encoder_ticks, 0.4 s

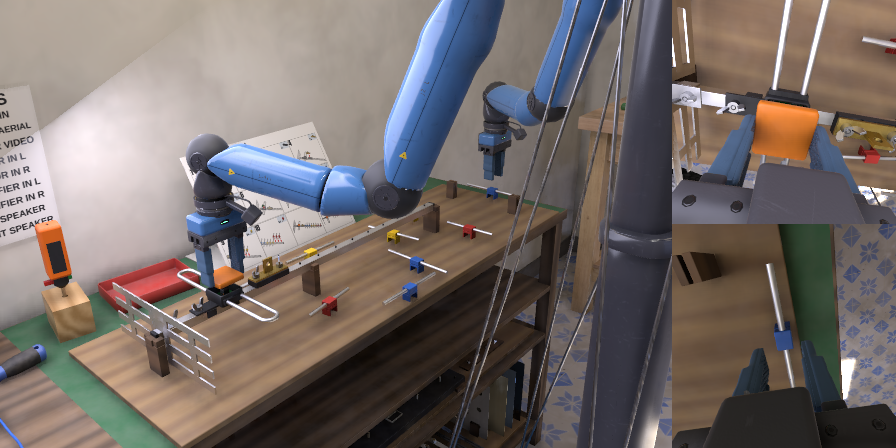R joints 39 25 64 0 -88 -37, 470 -529 87, 0 0 -100, -3 -100 0, 36. L joints 27 14 90 0 -104 -28, 472 419 146, 0 0 -100, -1 -100 0, 56. Torso joints 829. Base. Camera -415 1012 666, 65 -66 -38, -72 -69 -4
2489,2327,2771,2047,1047,1625,36,2361,2206,3072,2050,868,1728,56,829,0,0,2048

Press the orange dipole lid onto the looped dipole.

2489,2326,2771,2047,1046,1625,36,2359,2208,3052,2048,881,1729,46,829,0,0,2048
